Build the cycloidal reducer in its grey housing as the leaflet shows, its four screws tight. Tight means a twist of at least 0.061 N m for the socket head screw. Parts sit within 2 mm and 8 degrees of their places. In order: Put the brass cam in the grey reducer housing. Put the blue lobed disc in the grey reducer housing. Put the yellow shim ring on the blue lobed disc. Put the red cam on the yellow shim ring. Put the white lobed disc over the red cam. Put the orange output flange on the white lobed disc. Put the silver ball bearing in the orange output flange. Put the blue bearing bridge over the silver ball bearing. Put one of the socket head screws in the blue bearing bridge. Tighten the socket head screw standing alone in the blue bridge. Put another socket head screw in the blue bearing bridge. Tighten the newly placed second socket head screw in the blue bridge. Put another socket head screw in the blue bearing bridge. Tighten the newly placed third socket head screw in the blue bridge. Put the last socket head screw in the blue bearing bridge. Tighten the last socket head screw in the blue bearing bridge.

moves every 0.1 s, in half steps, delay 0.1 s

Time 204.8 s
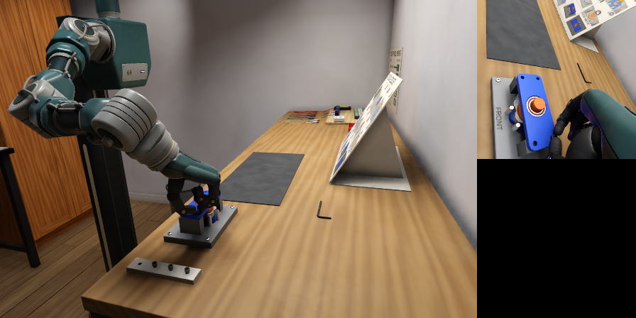C517 R477566380500600500585500552000t518536606i519554608m506544566r490540559l479539553e395516415

hold
Rm500501498r500501499l500501499
hold
hold
Rr499501499l500501499
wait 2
Rt500503498i500497498m500500501r500500501l500499501
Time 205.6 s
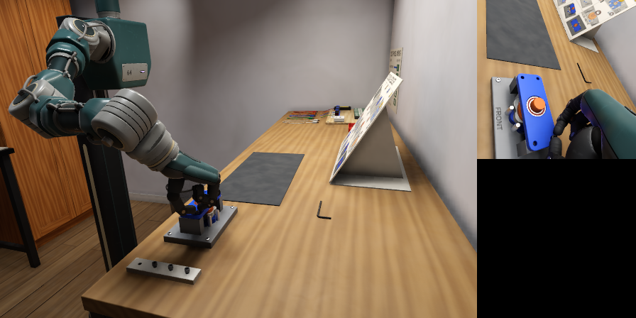C517 R477566380500600500585500552000t518536606i519554608m506545563r490542556l478542551e395516415

Rt500499500i500504500m500500502r500499502l500499502
Rt500497500i501505500m500500503r500499503
Rt497498500i503504500l501500502
Rt494499500i506500500m500500502r500500502
Rt492501500i507497500m500500502r500500502l501500502
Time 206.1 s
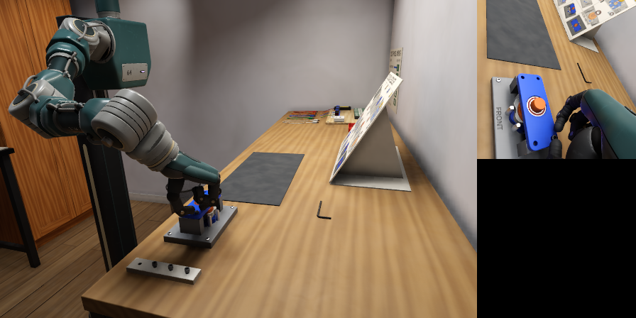C517 R477566380500600500585500552003t516534606i521559607m506545566r490541559l478541553e395516415

Rt494502500i504496500
Rt498503500i500496500
Rt503506499i497494499m500500501r500500501
Rt506507498i496493497
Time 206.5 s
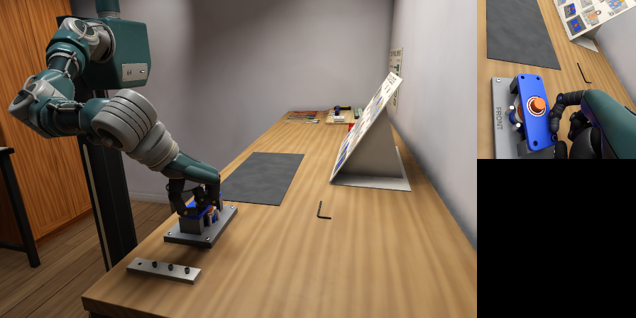C517 R477566380500600500585500552000t509537606i526554607m506545567r490541561l479541555e395516415

Rt506505499i497495498m500500501l500499501
hold
hold
Rt505504497i497496497m500500501r500500501
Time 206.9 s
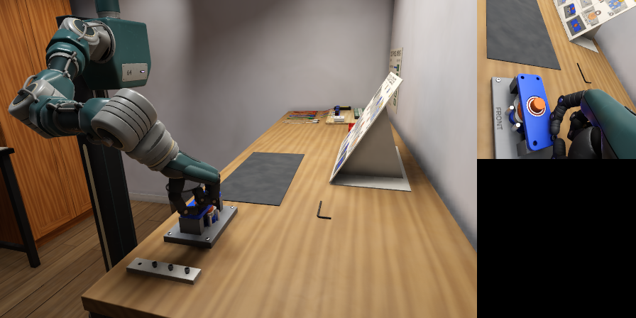C517 R477566380500600500585500552000t512538607i524552608m506545569r490541561l478540556e395516415

Rt506504497
Ri497496497
Rt506506497
Ri498495497
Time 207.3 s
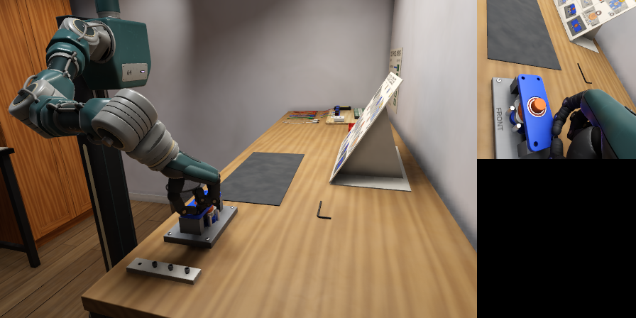C517 R477566381500600500585500552000t516536607i521554608m506545569r490541562l478540556e395516415

Rt504506496
Rt502500499i499501499
Rt502498499i499504500
Rt502497499i500505500
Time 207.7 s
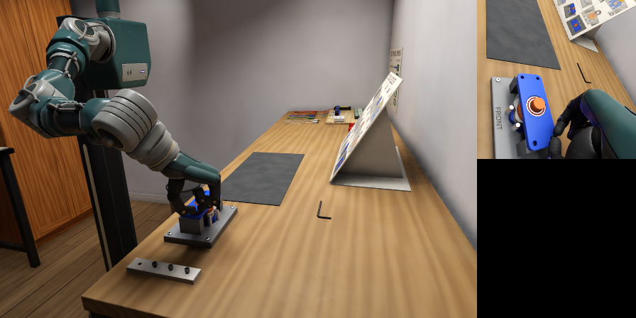C517 R477566380500600500585500552000t519536606i519554608m506545569r490541562l478540556e395516415

Rt499498500i501504500
Rt495499500i505501500
Rt491501500i508498500
Rt491502500i507497500
